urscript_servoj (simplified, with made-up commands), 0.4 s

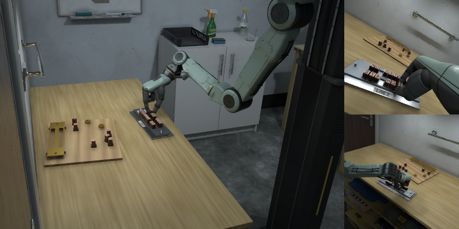R joints 64 19 89 43 -93 -55, 448 -400 51, 12 15 -98, 99 3 13, 2, tips 20 41 148, 21 71 150, 8 54 76, -13 51 68. Torso joints 623. Base. Camera 796 1110 774, -26 -86 -43, -96 26 4
servoj([1.1244, 0.3363, 1.5533, 0.7563, -1.6229, -0.9649])
rq_move(251)
set_thumb([0.020, 0.041, 0.148])
set_index([0.021, 0.071, 0.150])
set_middle([0.008, 0.054, 0.076])
set_ring([-0.013, 0.051, 0.068])
set_torso([0.623])
set_base([0.000, 0.000, 0.0000])

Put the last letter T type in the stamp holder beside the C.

servoj([1.0918, 0.3624, 1.5416, 0.6835, -1.6480, -0.9431])
rq_move(255)
set_thumb([0.021, 0.049, 0.146])
set_index([0.022, 0.064, 0.148])
set_middle([0.008, 0.053, 0.076])
set_base([0.000, 0.000, -0.0001])
